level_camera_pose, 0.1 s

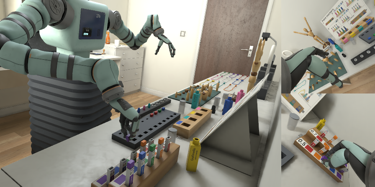R -6 304 556, 2 100 0, 81 -2 -58, 0, tips 13 30 104, 14 48 105, 5 38 53. L 151 129 1238, 0 100 0, -91 0 40, 81, tips 13 10 103, 18 -89 104, 3 -90 105. Base. Camera 396, 3 29 96, 100 -10 0
R498576389502600500581498442000t500500500i500500500m500500500 L538532560500600500409500540081t500500500i500500500m500500500 B500500500

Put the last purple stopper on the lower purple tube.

R496574376503600500581498441000t501511496i502489496m500499501
